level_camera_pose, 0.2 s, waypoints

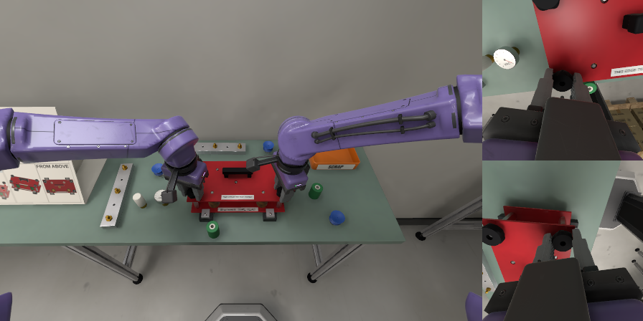R 112 524 307, 0 100 0, 28 0 -96, 31. L -131 525 306, 0 100 0, 95 0 -32, 31. Base. Head 0 52. Camera 636, 0 78 62, 100 0 0
R528631327500600500528500404031 L467631326500600500595500468031 B500500500 E500500

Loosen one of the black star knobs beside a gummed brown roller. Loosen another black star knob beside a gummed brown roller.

R528631327500600500528500404000 L467631326500600500595500467001 E499500
